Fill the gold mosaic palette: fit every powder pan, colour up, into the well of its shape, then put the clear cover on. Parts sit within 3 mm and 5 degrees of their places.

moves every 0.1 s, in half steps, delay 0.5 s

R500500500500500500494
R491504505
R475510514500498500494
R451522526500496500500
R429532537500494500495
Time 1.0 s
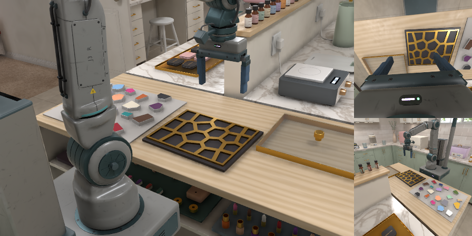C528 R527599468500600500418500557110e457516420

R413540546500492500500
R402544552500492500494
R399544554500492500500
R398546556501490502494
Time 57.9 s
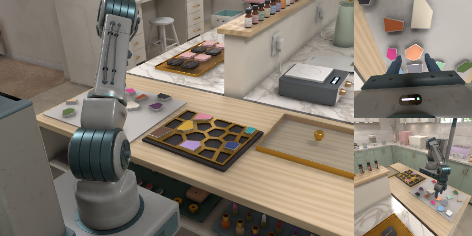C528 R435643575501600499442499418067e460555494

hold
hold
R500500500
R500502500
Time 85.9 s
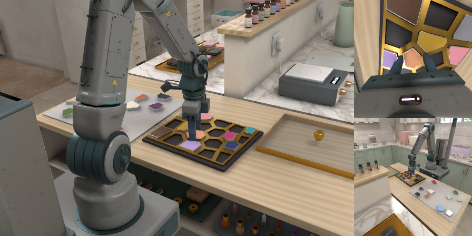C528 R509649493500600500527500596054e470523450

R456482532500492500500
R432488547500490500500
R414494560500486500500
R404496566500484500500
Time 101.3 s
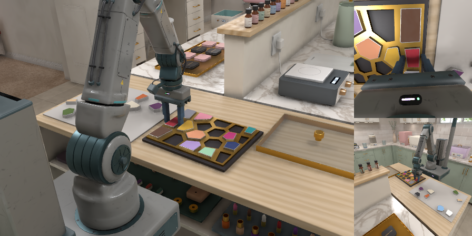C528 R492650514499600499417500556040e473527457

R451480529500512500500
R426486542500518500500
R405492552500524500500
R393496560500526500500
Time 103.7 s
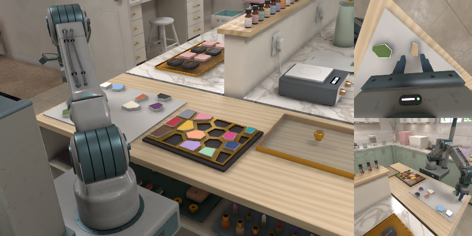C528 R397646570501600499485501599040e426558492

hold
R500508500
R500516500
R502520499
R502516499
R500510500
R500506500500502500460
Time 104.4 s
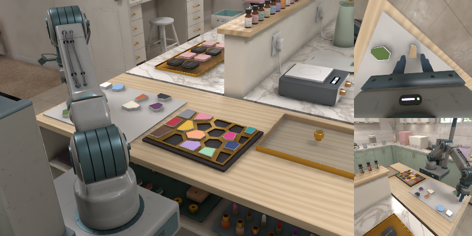C528 R396647570500600499485501599040e426559493

hold
hold
hold
R500498500
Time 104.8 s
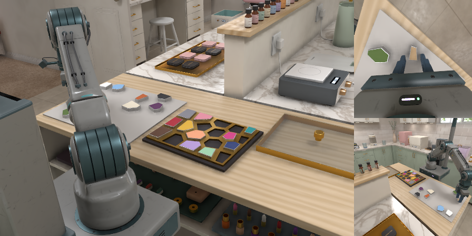C528 R396651570500600499485501599040e426560493

R500484500
R503470497
R516466491500496500500
R536472480500492500500
R561478467500488500500
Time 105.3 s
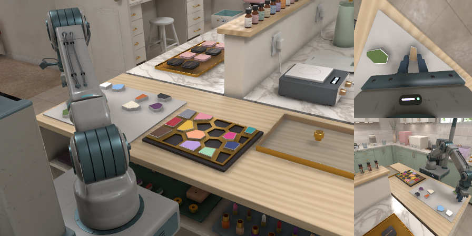C528 R396651570500600499486501599023e425561493

R582486454500484500500
R596492447500482500500
R602496444499480498500e563444460
R605498442499478498500
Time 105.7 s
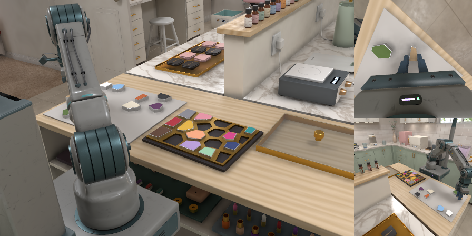C528 R398646569500600500484500599023e427558492

R605500442499478498500
R605498442500480500500
R607498443500480500500
R608500442497480500500
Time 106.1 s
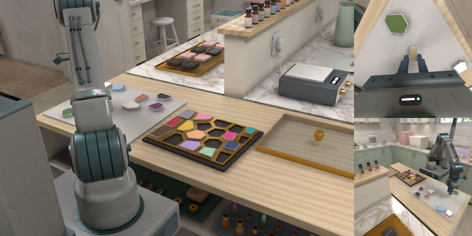C528 R417643559500600500472500596023e436545484

R605500442497480500500
R605500442500480500500
R607500440500480500500
R608500442499480498500
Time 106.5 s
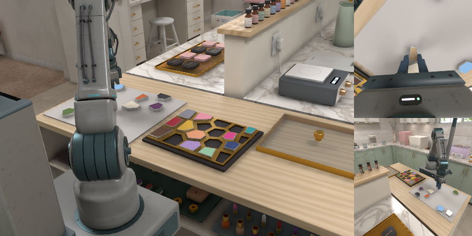C528 R440643546500600500457500590023e449535475

R607500443499478498500
R607500443500478500500
R608500442500480500500
R607500440499480498500
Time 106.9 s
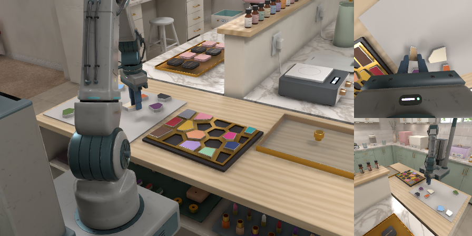C528 R463643532500600500443500582023e460529465

R605498442499480498500
R605500442499478498500
R607500443500478500500
R607500443500480500500
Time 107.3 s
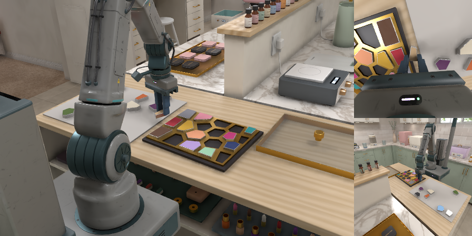C528 R487643519499600500431500572023e468526457

R605500442499480498500
R604502443499480498500
R598504448500482500500
R583506456500484500500
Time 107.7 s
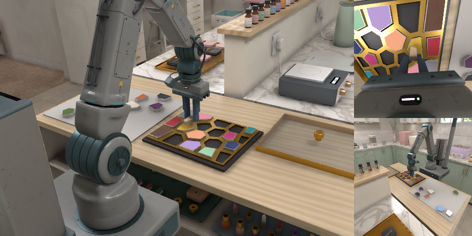C528 R510643506500600499420500560023e476525451

R564508464499486498500
R540508476499492498500
R525506486500496500500
R512502495
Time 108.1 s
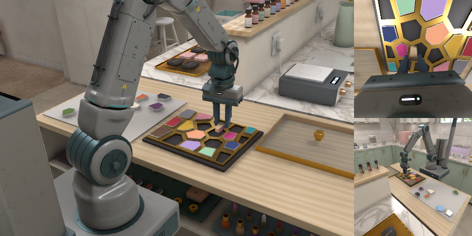C528 R532643494500600499412500547023e485526447

hold
R498500501
hold
hold
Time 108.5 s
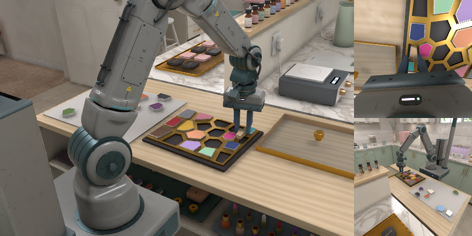C528 R545645487500600499408500540023e492529445

R500508500
R500516500
R500516500
R500512500
R500512500
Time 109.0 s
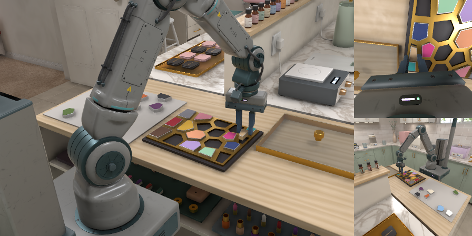C528 R546645486499600499408500539023e493529445

R500512500
hold
hold
R500502500500500500510
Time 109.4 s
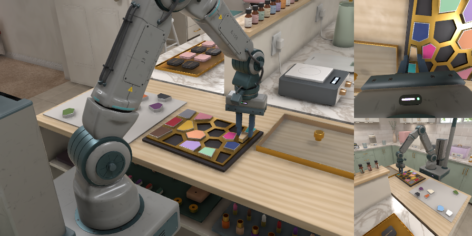C528 R546648486499600499408500539023e494530446

R500502500500500500504
R500498500
R500484500
R497470503
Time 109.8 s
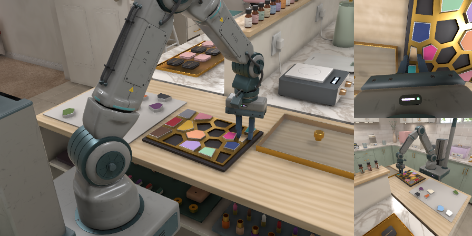C528 R546650486499600499408500539023e495531447

R486470512
R470476526502502499503
R450484546
R430490562503502500500
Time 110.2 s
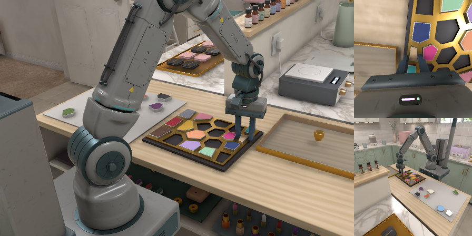C528 R546650486499600499408500539027e495531447

R417494576504502499500
R410498579505502496504
R408500581
R408500581504502499500
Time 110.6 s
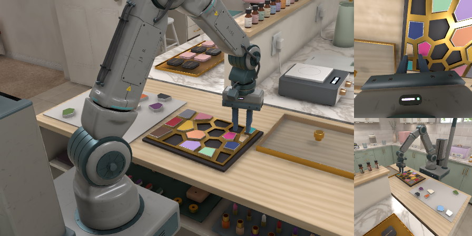C528 R542644489500600499408500540030e491528446

R408500581504502499500
R408498581504502499503
R408500581504502499500
R408500581506502498500
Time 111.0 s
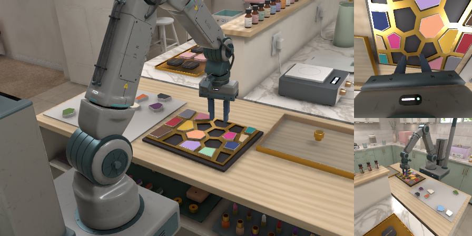C528 R525642505502600502409501541034e483527450

R408500581506502498500
R408500581504502499503
R408500581504502499500
R410500579504502499500
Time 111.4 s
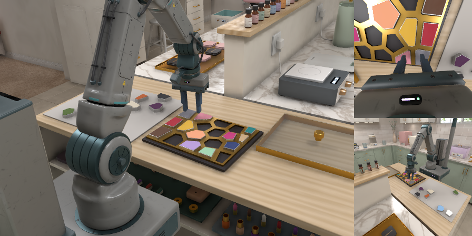C528 R503642525503600505410501543037e475528460

R410498579504500499500
R410498582504502499504
R408500581506502498500
R410500579506502498500
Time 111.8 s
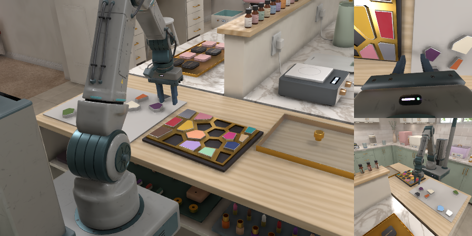C528 R486642541505600507410501544040e469531467

R410500579504502499500
R410500582504502499503
R410500582506502500500
R410500579507502499500
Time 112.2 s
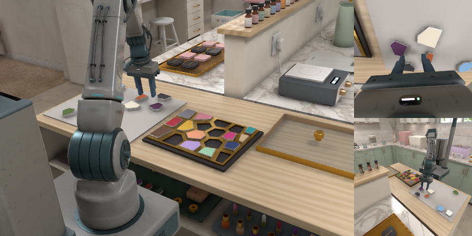C528 R463642561507599510411501546044e458540481

R415504575
R419510574504502499503
R434514564504502499500
R448514550
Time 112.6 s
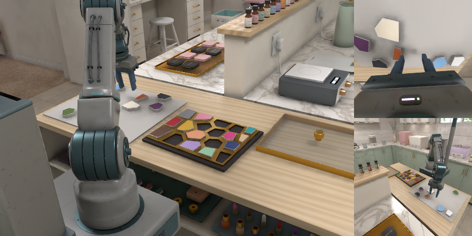C528 R443642579509599513412501547047e448552492

R465512533504500499500
R480512520
R491504511
R498502504
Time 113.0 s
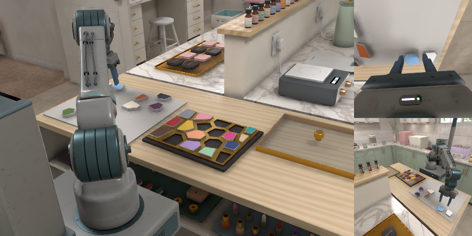C528 R427643594510598516412501548050e439566501

hold
hold
R502508499
R502516499
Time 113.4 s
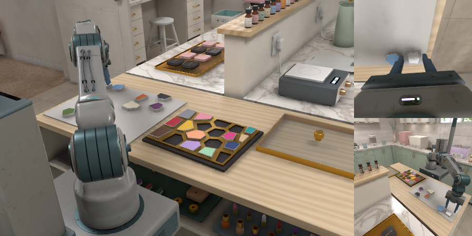C528 R418646602511598518413501548050e433582506

R500518500
R500516500
R500512500
R500506500500500500460
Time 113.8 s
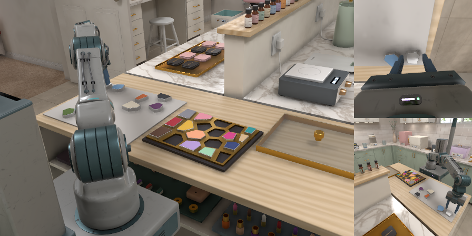C528 R418647603511598518412501548050e433583507

R500502500500500500460
R500500500500500500460
hold
R502498499
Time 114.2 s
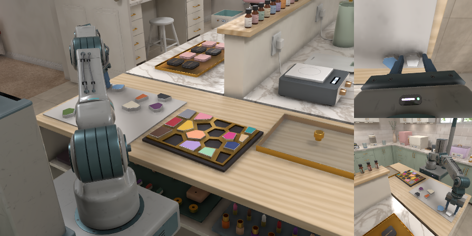C528 R418650603511598518413501548050e433584507

R502484499
R503470497
R514466488
R529468475
R552476456
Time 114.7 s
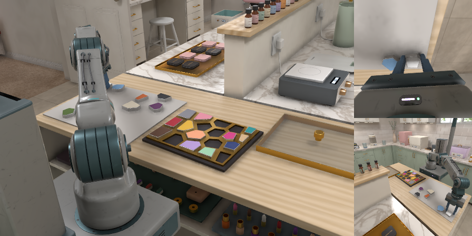C528 R418651603511598518413501548040e433584507

R570484438e550394454
R584490426
R590496421
R593500418
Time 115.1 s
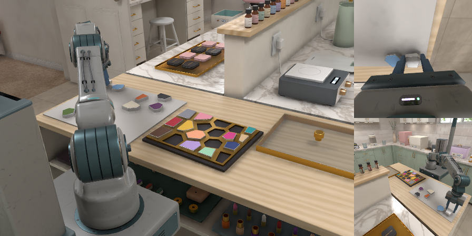C528 R420646601511598518413501548040e435575504

R594500420
R594500420
R594500420
R594500420
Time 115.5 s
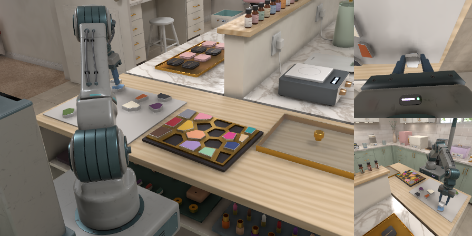C528 R433643589511598519413500549040e443558496

R593500421
R593500421
R596500421
R596498421499498498500
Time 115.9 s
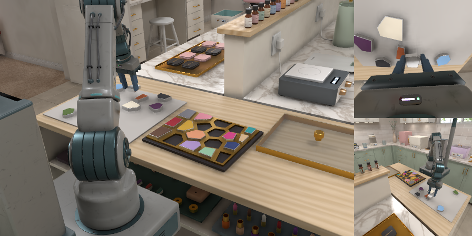C528 R454643571510598518413500549040e454542483

R593498421
R593500421
R596500421
R596500421
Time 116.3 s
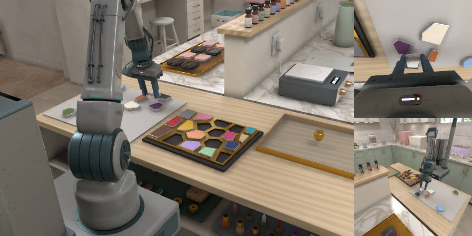C528 R474643554510598518413500549040e463533471

R596500421
R594500422
R593500421
R591502422
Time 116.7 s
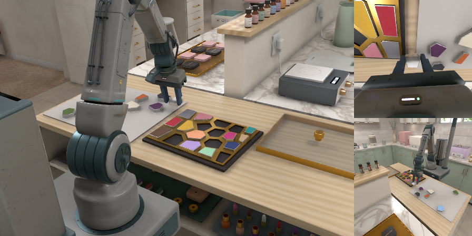C528 R495642536510598518412500548040e471528460

R585504427
R573506441
R558508454
R538508468
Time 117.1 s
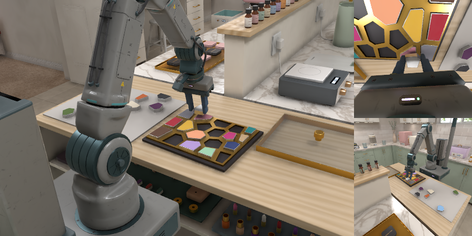C528 R516643518510598518412500548040e478526451

R523506481
R509502492
hold
R500500500
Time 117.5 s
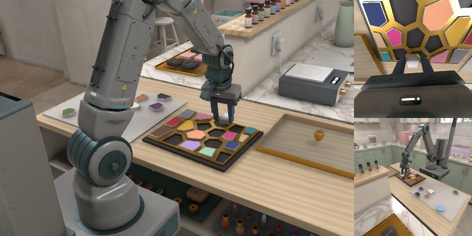C528 R534643503510598518412500548040e485525444

hold
hold
R500508500
R500516500
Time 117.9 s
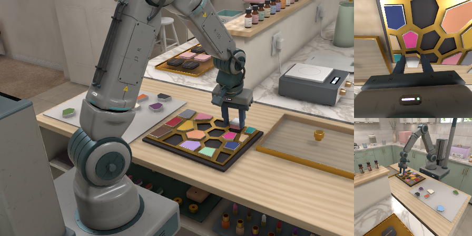C528 R539645498510598518412500548040e488526442

R500516500
R500512500
R500512500
R500512500
hold
